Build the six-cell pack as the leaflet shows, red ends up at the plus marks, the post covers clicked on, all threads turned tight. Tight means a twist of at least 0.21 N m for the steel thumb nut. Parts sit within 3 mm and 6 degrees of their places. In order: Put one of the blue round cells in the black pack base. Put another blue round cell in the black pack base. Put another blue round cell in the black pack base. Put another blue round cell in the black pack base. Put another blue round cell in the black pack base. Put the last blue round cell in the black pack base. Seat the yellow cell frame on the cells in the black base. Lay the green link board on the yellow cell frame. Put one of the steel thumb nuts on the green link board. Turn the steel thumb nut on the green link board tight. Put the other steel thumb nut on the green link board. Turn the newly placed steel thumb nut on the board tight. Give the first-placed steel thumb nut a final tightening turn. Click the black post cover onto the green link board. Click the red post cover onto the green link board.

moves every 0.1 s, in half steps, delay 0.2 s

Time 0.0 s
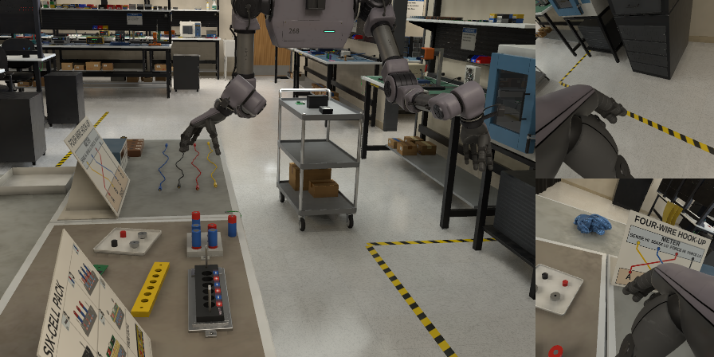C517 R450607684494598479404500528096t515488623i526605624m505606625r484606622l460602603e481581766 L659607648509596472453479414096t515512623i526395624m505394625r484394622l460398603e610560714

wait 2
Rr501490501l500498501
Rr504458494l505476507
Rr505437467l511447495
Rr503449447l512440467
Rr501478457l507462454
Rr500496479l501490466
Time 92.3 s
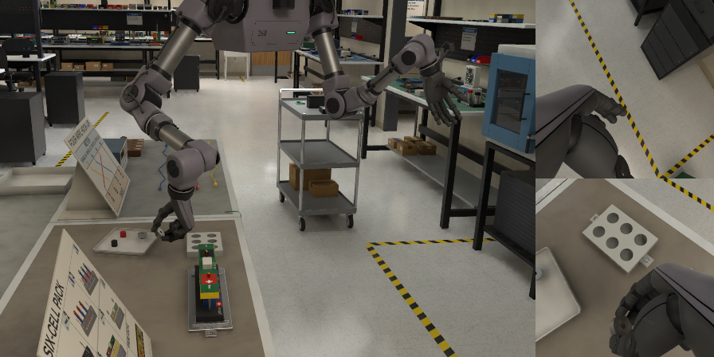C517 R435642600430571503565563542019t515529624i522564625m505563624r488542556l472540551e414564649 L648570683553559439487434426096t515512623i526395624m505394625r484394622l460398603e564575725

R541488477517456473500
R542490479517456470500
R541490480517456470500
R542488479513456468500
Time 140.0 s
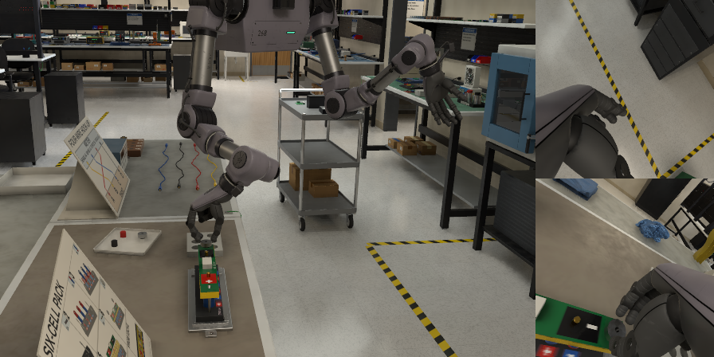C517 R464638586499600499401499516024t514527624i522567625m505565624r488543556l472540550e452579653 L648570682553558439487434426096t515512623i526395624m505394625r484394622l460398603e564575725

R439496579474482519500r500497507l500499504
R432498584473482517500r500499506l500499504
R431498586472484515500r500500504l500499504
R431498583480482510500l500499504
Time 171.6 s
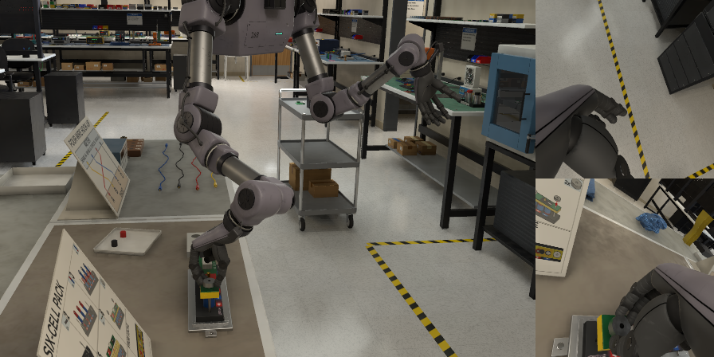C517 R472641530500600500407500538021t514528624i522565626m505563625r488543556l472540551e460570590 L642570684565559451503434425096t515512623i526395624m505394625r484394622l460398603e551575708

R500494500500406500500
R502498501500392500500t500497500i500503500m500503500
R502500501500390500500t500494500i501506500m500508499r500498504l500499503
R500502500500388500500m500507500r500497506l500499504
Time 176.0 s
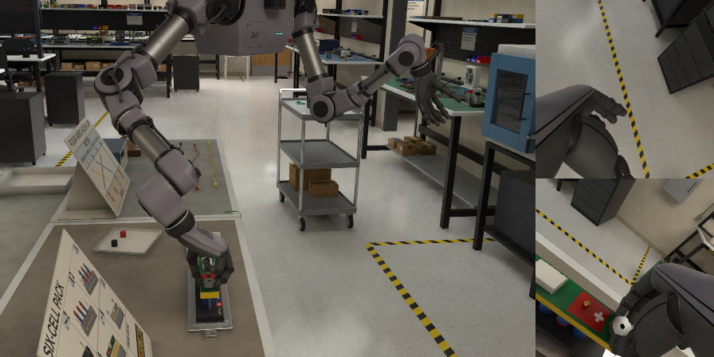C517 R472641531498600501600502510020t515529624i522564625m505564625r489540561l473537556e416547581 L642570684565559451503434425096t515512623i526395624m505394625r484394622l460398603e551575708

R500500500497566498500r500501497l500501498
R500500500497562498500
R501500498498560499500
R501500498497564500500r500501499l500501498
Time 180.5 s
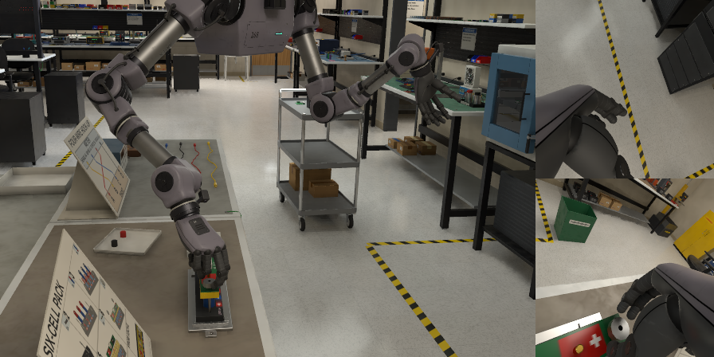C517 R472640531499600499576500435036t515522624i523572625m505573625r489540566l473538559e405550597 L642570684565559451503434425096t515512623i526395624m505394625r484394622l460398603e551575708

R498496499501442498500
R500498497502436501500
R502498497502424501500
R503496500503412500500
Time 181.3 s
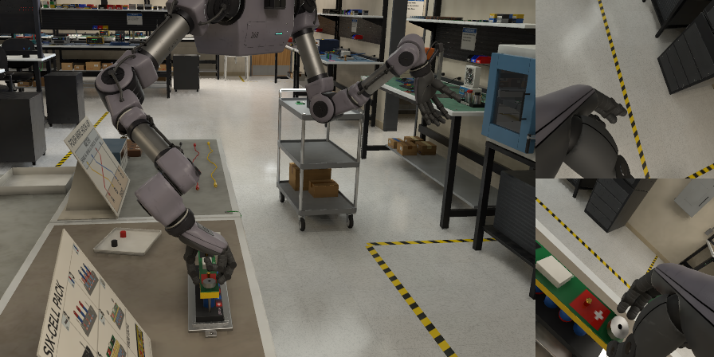C517 R472640530500600499592501539036t515522624i523572625m505573625r489540566l473538559e420548579 L642570684565559452503434425096t515512623i526395624m505394625r484394622l460398603e550575708

R503502502503430502500
R503500502502474504500
hold
R500500500
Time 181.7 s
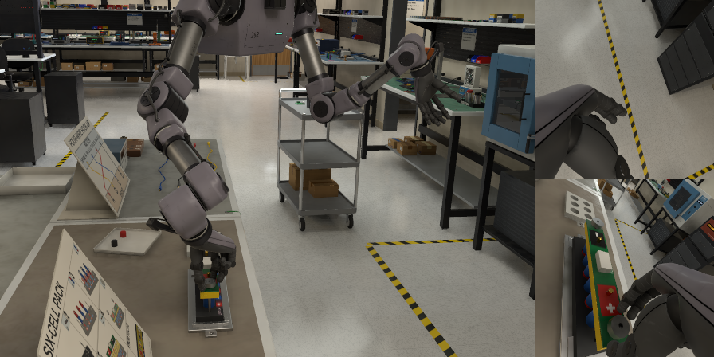C517 R473641530502600499546500589036t515522624i523572625m505573625r489540566l473538559e443556575 L642570684565558452503434425096t515512623i526395624m505394625r484394622l460398603e550575708

Ri500499500m500499500
R500500500502502501500t500504500i500495500m500495500
R500500500500506500500t500507500i499492500m500492500
R500500500500506500500t500510500i499490500m500490500
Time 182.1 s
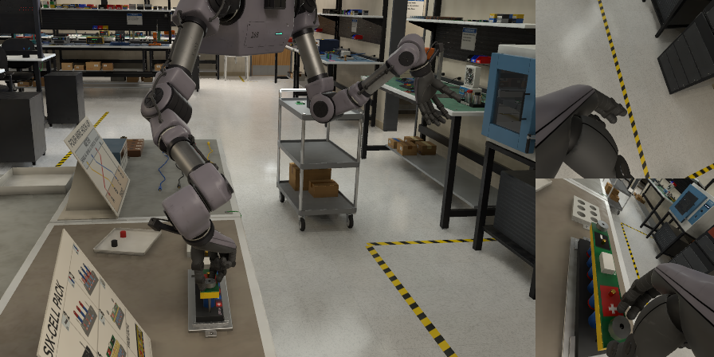C517 R472641530500600500544500590036t515522624i523572625m505573625r489540566l473538559e444556575 L642570684565559451503434425096t515512623i526395624m505394625r484394622l460398603e550575708

R497500500500508500500t500508500i500495500m500495500
R502498501500518500500t500498501i500499500m500499500
R500500500500530500500t501504499i500497499m500497499r500500499
R501500498500558500500t502511496i500494498m500494497r500500497l500500498
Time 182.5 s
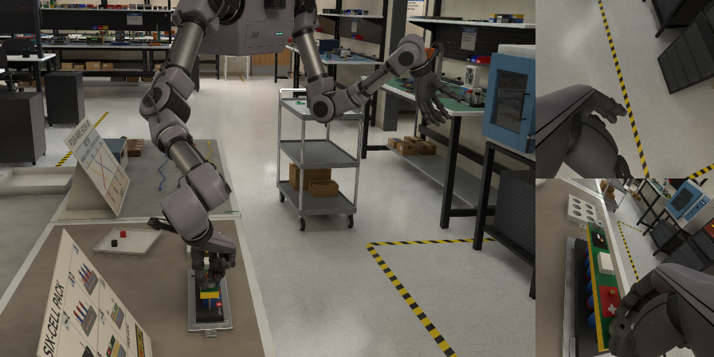C517 R472641530500600500548500588022t515528624i522565626m505565626r489540566l473538559e443556575 L642570684565559451503434425096t515512623i526395624m505394625r484394622l460398603e551575708

R500500497500590500500t502517494i499492497m500492496
R498500499498604499500t501515495i499491497m500493497r500500497l500500497
R500498500498608499500t501516495i499490497m500491497r500500497
R500498500498596499500t501515496l500500498
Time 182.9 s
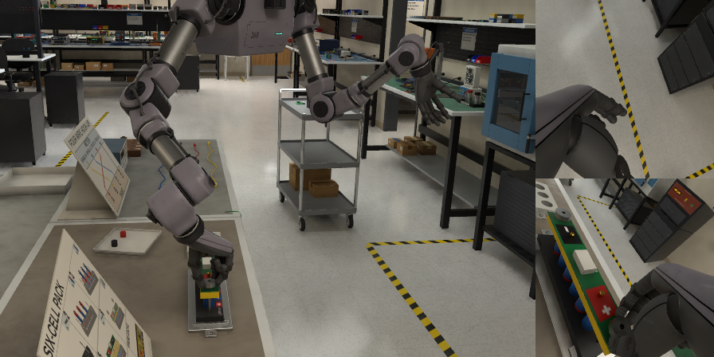C517 R472641530499600500581501559020t515529624i522564625m505564625r489540563l473538558e429553577 L642570684565559451503434425096t515512623i526395624m505394625r484394622l460398603e551575708

R500500500498582499500r500500497l500500498
R498500499498574499500l500500498
R498500499498568499500m500492497r500501497l500501498
R498500499498562499500
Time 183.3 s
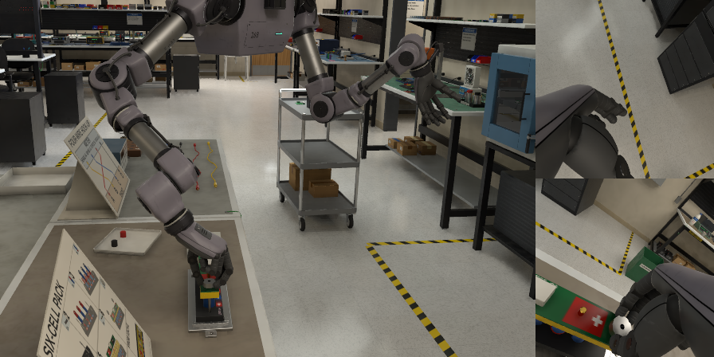C517 R472641531498600501600502493020t515529624i522564625m505564625r489540560l473538555e411544583 L642570684565559451503434425096t515512623i526395624m505394625r484394622l460398603e551575708

R498500499497560500500
R500500500497562500500t502516495r500501498l500501498
R500500500497566500500
R500500500497570500500
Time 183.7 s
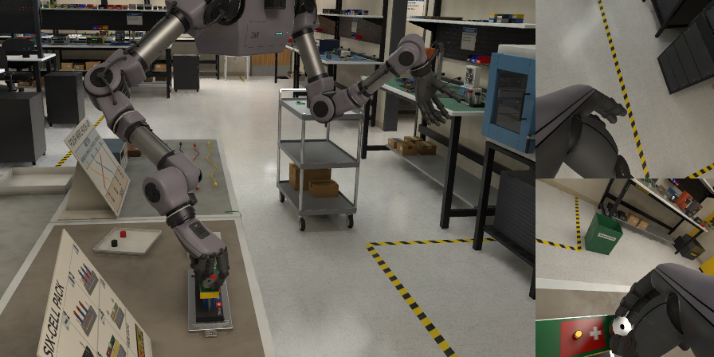C517 R472641531499600501584501446020t515529624i522564625m505564625r488541557l473538553e406548593 L642570684565559451503434425096t515512623i526395624m505394625r484394622l460398603e551575708

R501500498497576500500
R501500498499590502500
R501500498499602502500
R501500498499608502500
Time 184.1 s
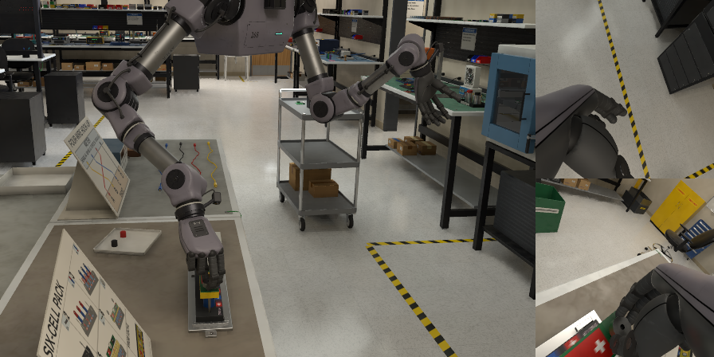C517 R472641531500600501546501411020t514529624i522564625m505564625r488542556l472539551e409557604 L642570684565559451503434425096t515512623i526395624m505394625r484394622l460398603e550575708

R501500498499610502500
R501500498499610504500
R500500500499608504500
R500500500500608503500
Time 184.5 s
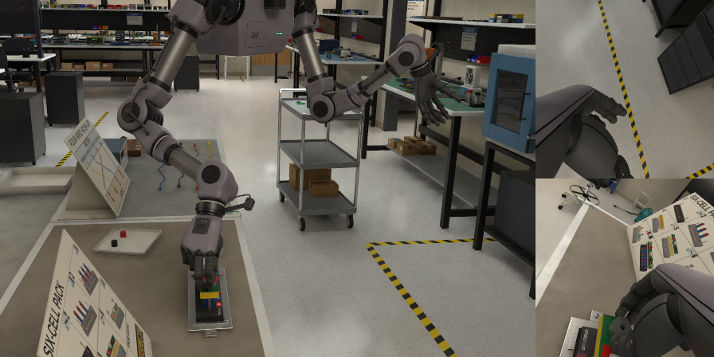C517 R473641530501600500469501405020t514529624i522563625m505564625r488542556l472539551e424570610 L642570684565559452503434425096t515512623i526395624m505394625r484394622l460398603e550575708

R500500500502610501500
R500500500500610503500
R500500500502610504500
R501498498503610502500
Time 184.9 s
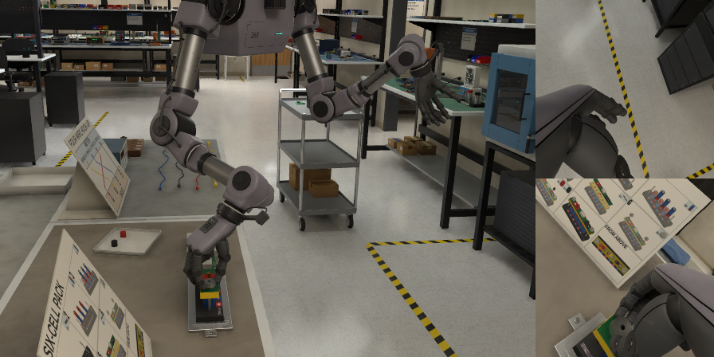C517 R472641530501600499410501457020t514529624i522563625m505564625r488542556l472539551e445575604 L642570684565559452503434425096t515512623i526395624m505394625r484394622l460398603e550575708

R502498501502596501500
R502498501502554501500
hold
Rt504516496i499492498r500501500l500501499
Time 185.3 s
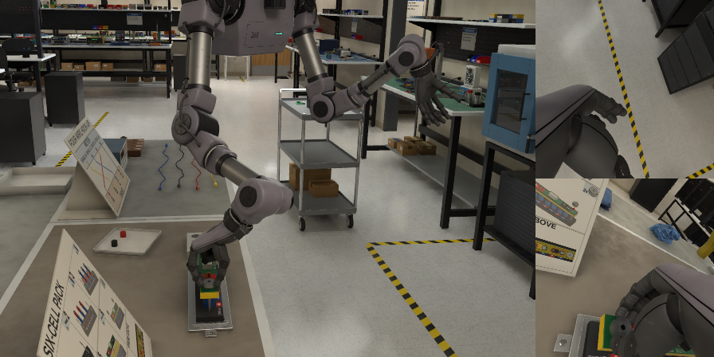C517 R472641530500600499406500533020t514529624i522563625m505564625r488542556l472539551e459571591 L642570684565559451503434425096t515512623i526395624m505394625r484394622l460398603e550575708

Rt504511497i500494499m500494498
hold
Rt502510497
Rt500505499i500497499m500497499
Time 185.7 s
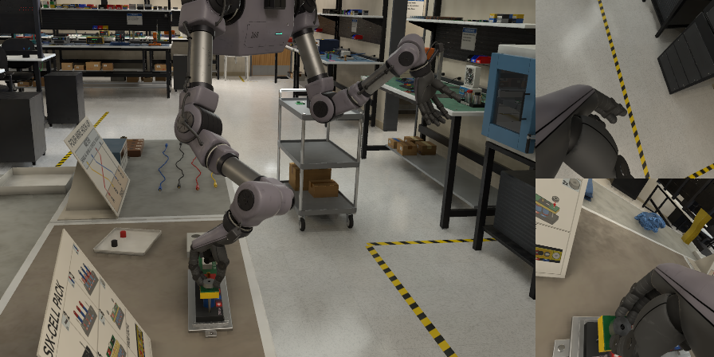C517 R472641530500600500409500540020t515529624i522564625m505564625r488543556l472540550e461570589 L642570684565559451503434425096t515512623i526395624m505394625r484394622l460398603e550575708

R501500498500498500500t499500500i500500499m500500499
R501496498500488500500t499500500i500501500m500501500
R501494498500478500500t500499500
R500494500500450500500i500501500m500501500
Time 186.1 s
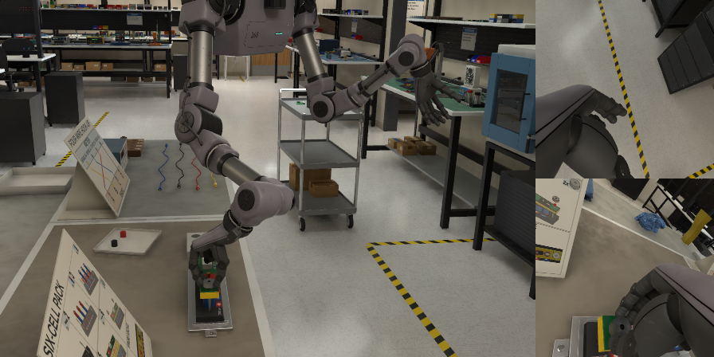C517 R472641530500600500408500540021t515528624i522565625m505565625r488543556l472540550e461570589 L642570684565559451503434425096t515512623i526395624m505394625r484394622l460398603e551575708

R500494500500416500500t500498500i500502500m500501500
R500498503500398500500t500494500i501506500m500506500r500499502l500499502
R499500502500392500500t500494500i501506500m500506500r500499505l500499504
R499500502500390500500r500497506l500499504
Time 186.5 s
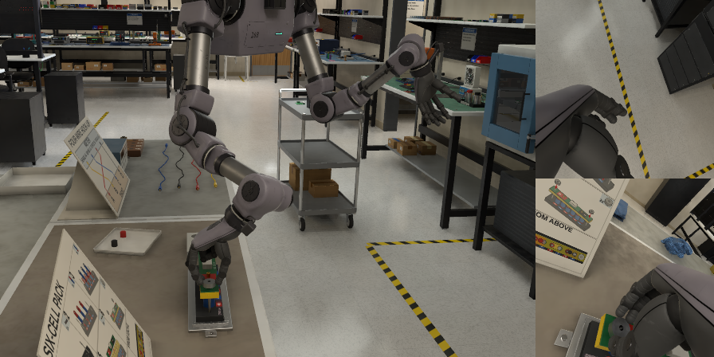C517 R472640530500600500400500502024t515527624i522566626m505567626r488543556l472540550e455573596 L642570684565559451503434425096t515512623i526395624m505394625r484394622l460398603e551575708

R499500502498392499500r500498506l500499505
R500500500500390497500r500499505l500499504
R500500500501390498500l500499504
R500500500500390497500r500500502
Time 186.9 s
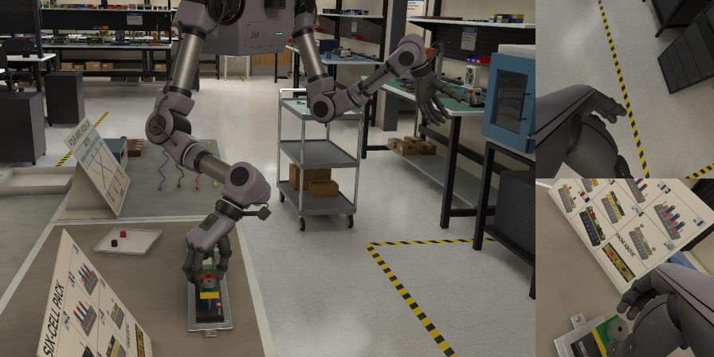C517 R473639530499600500430499429036t515522624i523572626m505572626r489540562l473539555e437574608 L642570684565559451503434425096t515512623i526395624m505394625r484394622l460398603e551575708

R499500502500390497500
R496500502501390498500r500500501l500500501
R498500499502394497500
R498498499501406496500
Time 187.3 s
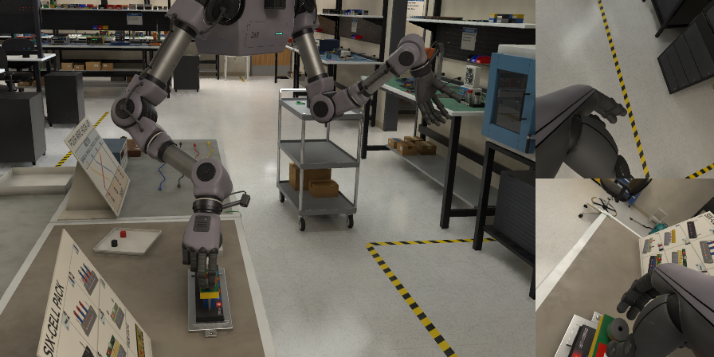C517 R473640531498600500505500400036t515521624i523572626m505573626r489540565l473538559e415564608 L642570684565559451503434425096t515512623i526395624m505394625r484394622l460398603e551575708

R498498499501424496500
R498500499501434498500
R498500496501438498500
R498498496501440498500
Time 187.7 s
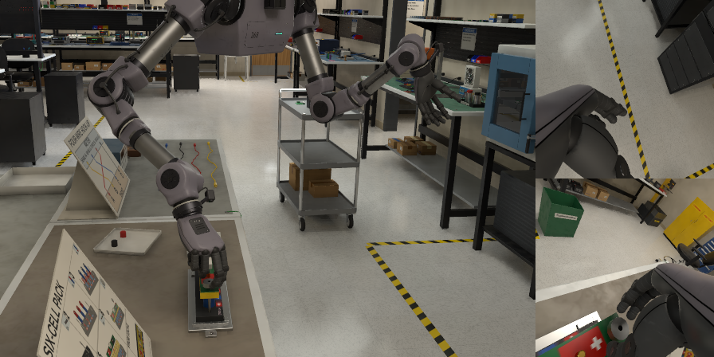C517 R472640531499600500569501428036t515521624i523572626m505573626r489540566l473538560e406552599 L642570684565559451503434425096t515512623i526395624m505394625r484394622l460398603e551575708

R497498498503440500500
R498498499503440500500
R501498498503432500500
R502496497503422500500
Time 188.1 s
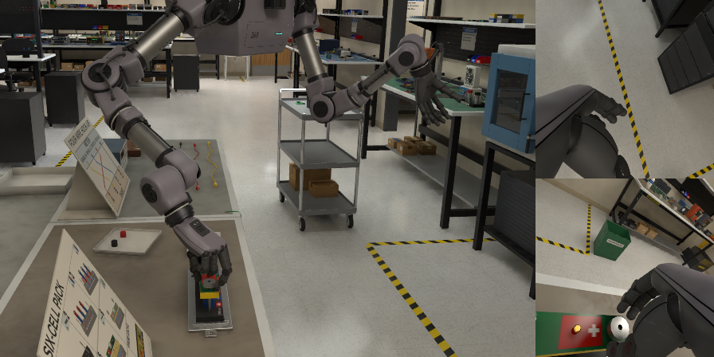C517 R472640531499600499594501466036t515521624i523572626m505573626r489540566l473538560e406544588 L642570684565559451503434425096t515512623i526395624m505394625r484394622l460398603e550575708

R502496497503410500500
R501498498503402500500
R501502498503394500500
R501506498502392501500
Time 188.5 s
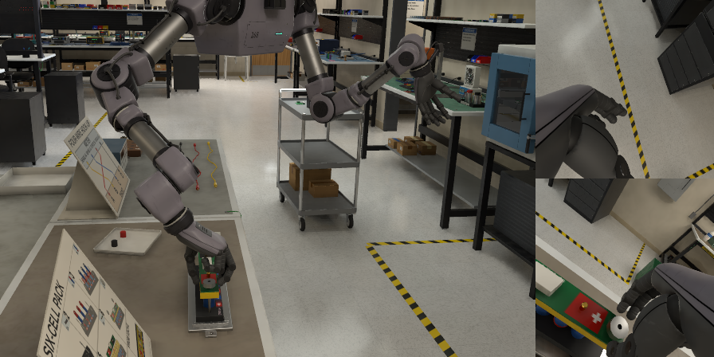C517 R472640530499600499597501523036t515521624i523572626m505573626r489540566l473538560e416546580 L642570684565559452503434425096t515512623i526395624m505394625r484394622l460398603e550575708

R502506501503404502500
R503502502503444502500
R502498501503482502500
hold
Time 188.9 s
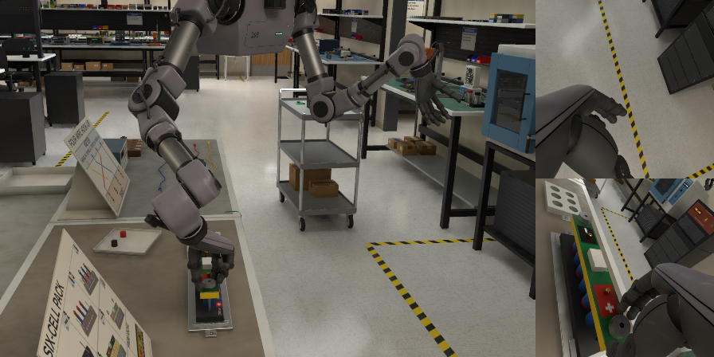C517 R472641530501600499554501584036t515521624i523572626m505573626r489540566l473538560e440556575 L642570684565558452503434425096t515512623i526395624m505394625r484394622l460398603e550575708

hold
hold
R500500500500504500500i500499500m500499500
R500500500500506500500t500503501i500495500m500495500
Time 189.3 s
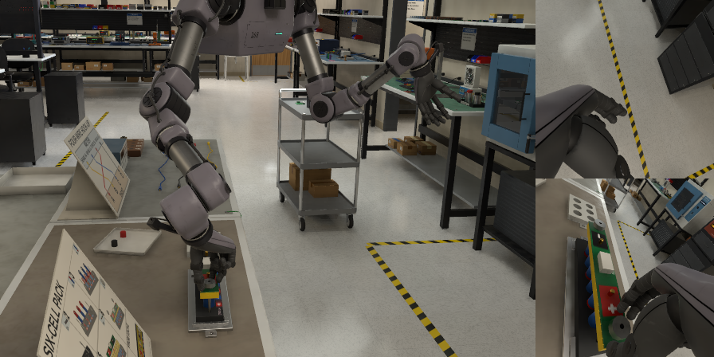C517 R472641530500600500547500588036t515521624i523572626m505573626r489540566l473538560e444556575 L642570684565559451503434425096t515512623i526395624m505394625r484394622l460398603e550575708

R500500500500506500500t500507501i499492500m500492500
R500500500500508500500t500510500i499494500m500490500
R500500500500518500500t500506500i499494500m500494500
R500500500500534500500i500499500m500498500
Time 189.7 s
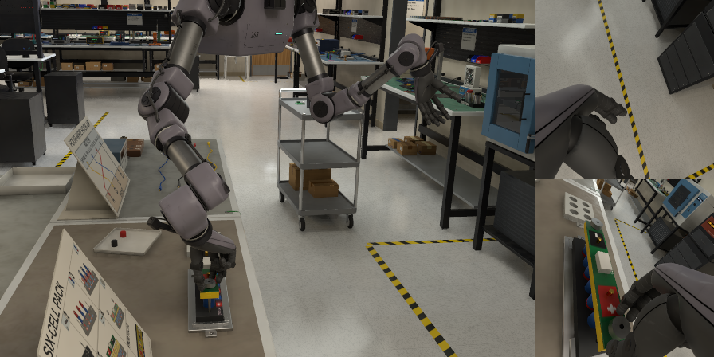C517 R472641530500600500550500587029t515524625i522568626m505568626r489540566l473538560e443556575 L642570684565559451503434425096t515512623i526395624m505394625r484394622l460398603e551575708

R498500499500564500500t501507498i500495498m500497498r500500499l500500499
R498500499500592500500t502514496i499493498m500495497r500500497l500500497
R499500502500606500500t503518494i499490497m500492496
R499500502498606499500r500500497
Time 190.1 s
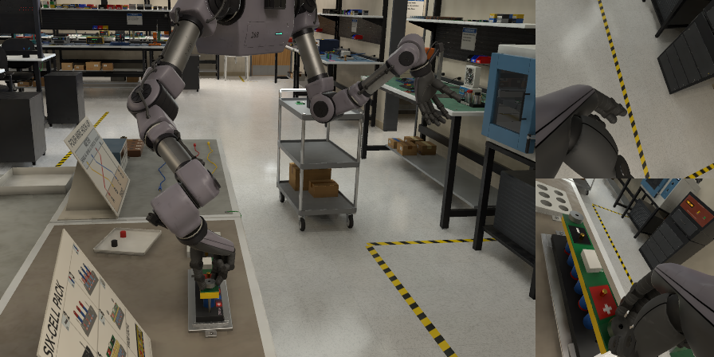C517 R472641530499600500572501570021t514528625i522565626m505563626r489540566l473538559e434554577 L642570684565559451503434425096t515512623i526395624m505394625r484394622l460398603e551575708

R499500504498592499500i499489497m500492497r500500497l500500498
R499500504500576497500l500500498
R500500503500572497500r500500497l500500498
R500500503498568499500l500500498
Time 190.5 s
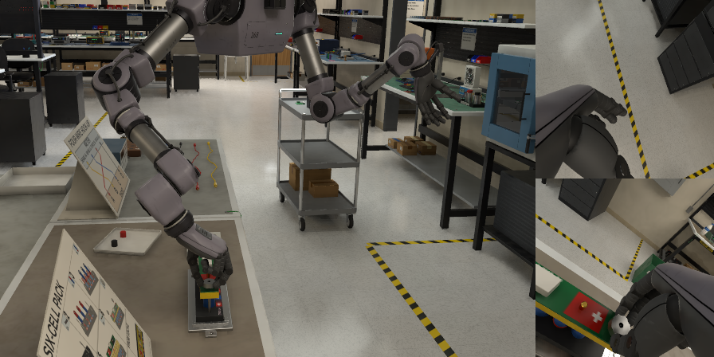C517 R472641530498600500600502503019t514530624i522565626m505562625r489540562l473538556e413545582 L642570684565559451503434425096t515512623i526395624m505394625r484394622l460398603e551575708

R500500503498562499500r500501497l500501498
R503500502498562499500
R503500502498564499500r500501498l500501498
R503500502497566500500
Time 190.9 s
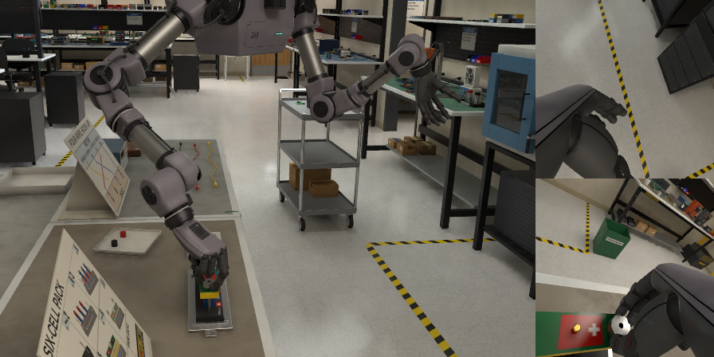C517 R472641530499600501589501454019t514530624i522565626m505562625r489540559l473538554e407547591 L642570684565559451503434425096t515512623i526395624m505394625r484394622l460398603e551575708

R503500500497570500500
R503500500497578500500t504517495r500501499l500501499
R503500500497592500500
R503500500497604500500
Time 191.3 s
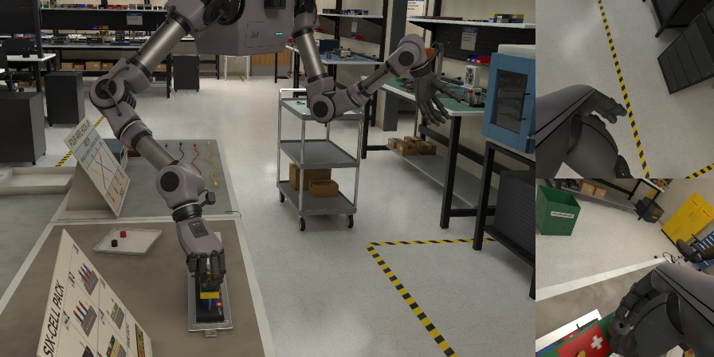C517 R472641531499600501556501417019t514530624i522564626m505562625r488541557l472539552e408555602 L642570684565559451503434425096t515512623i526395624m505394625r484394622l460398603e550575708

R504500498499608502500
R504500498499610502500
R504500498499608502500m500495498r500501500
R503500495499608502500
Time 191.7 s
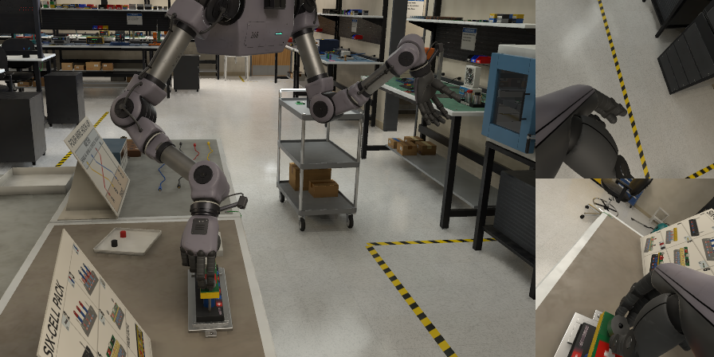C517 R472641531500600501485501401019t515529624i522564625m505561625r488542556l472540551e420567610 L642570684565559452503434425096t515512623i526395624m505394625r484394622l460398603e550575708

R503500495500610503500
R502498497500608503500
R502498497500608503500
R501498496500610503500
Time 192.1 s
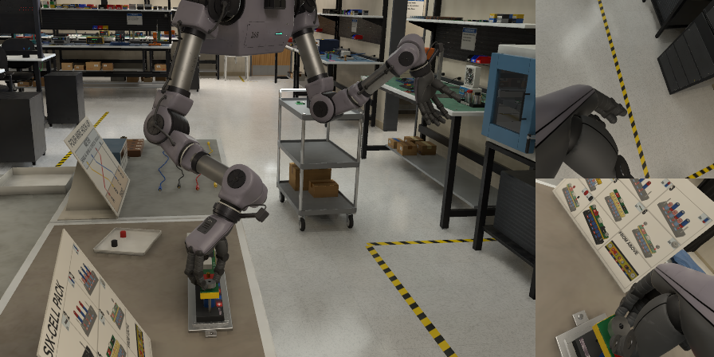C517 R472641531501600500418501443019t514529624i522564625m505561625r488543556l472540551e441575606 L642570684565559452503434425096t515512623i526395624m505394625r484394622l460398603e550575708

R501498496500608503500
R501498496500592503500
R499498494502552501500
R498498496
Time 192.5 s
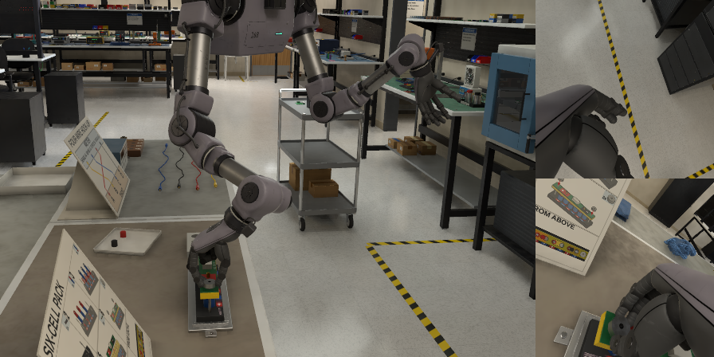C517 R472641531500600500402500519019t514529624i522564625m505562625r488543556l472540551e458572594 L642570684565559452503434425096t515512623i526395624m505394625r484394622l460398603e550575708

hold
Rt506518495
Rt504511497i499494498m500496499
R500498497500496500500t500502500i500499500m500499500
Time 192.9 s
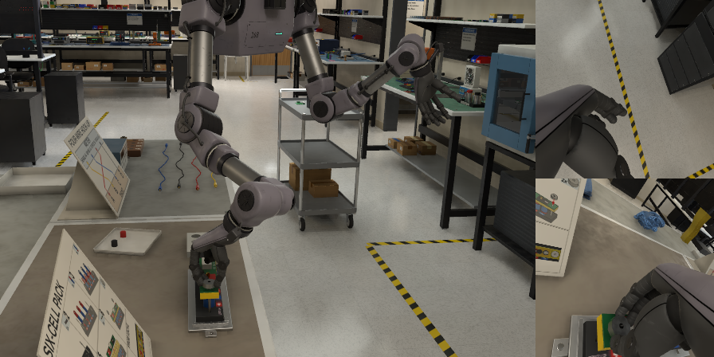C517 R472641530500600500409500541019t514529624i522564625m505562625r488543556l472540551e461570589 L642570684565559451503434425096t515512623i526395624m505394625r484394622l460398603e550575708

R500496497500492500500t499500500i500501500m500501500
R500494497499482502500t499499500
R501492496499462502500i500501500m500501500
R501494498500430500500t500499500m500501500
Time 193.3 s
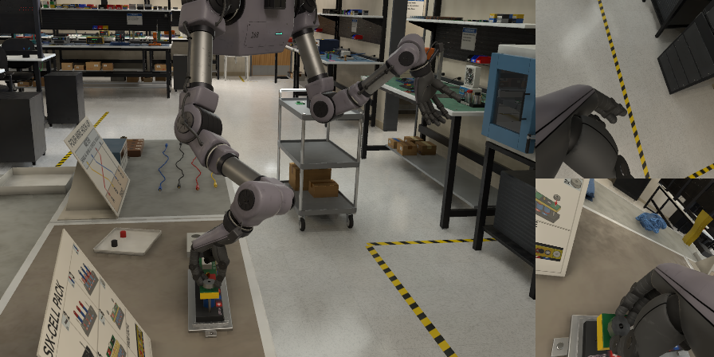C517 R472641530500600500408500538021t514528625i522565626m505563625r488543556l472540551e460570590 L642570684565559451503434425096t515512623i526395624m505394625r484394622l460398603e551575708

R500496500501402498500t500496499i500504499m500503499
R500498500500392500500t501493500i501507500m500508499r500498504l500499503
R502500501500390500500i501506500r500499505l500499504
R500502503498390499500t501497500i500503500m500504500r500499505l500499504
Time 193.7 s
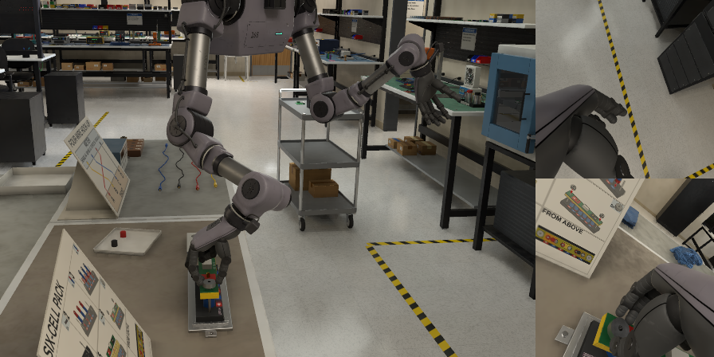C517 R472640530500600501400500490025t513527624i522567626m505566625r488543556l472540551e453574598 L642570684565559451503434425096t515512623i526395624m505394625r484394622l460398603e551575708

R499500502498392499500t501499500r500499505l500499505
R499500502500390497500r500499504
R500500500500388497500r500499504l500499503
R499500502501388498500r500499502
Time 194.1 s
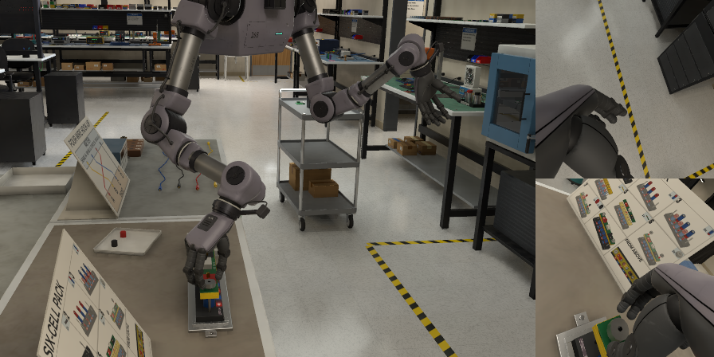C517 R473640530499600500439500421036t514521624i523573625m505573625r488541562l473539556e434573609 L642570684565559451503434425096t515512623i526395624m505394625r484394622l460398603e551575708

R499500502501390498500
R498500499501390496500l500500501
R497500500501400496500
R498498499500414497500
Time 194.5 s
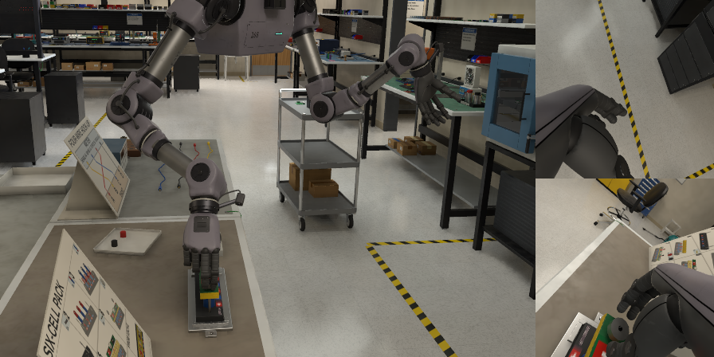C517 R473640531498600500519501402037t515521624i523573625m505572625r489540566l473538559e413562607 L642570684565559451503434425096t515512623i526395624m505394625r484394622l460398603e551575708

R498498499501430498500
R497500498503436500500
R497500498503438500500
R500500497503438500500
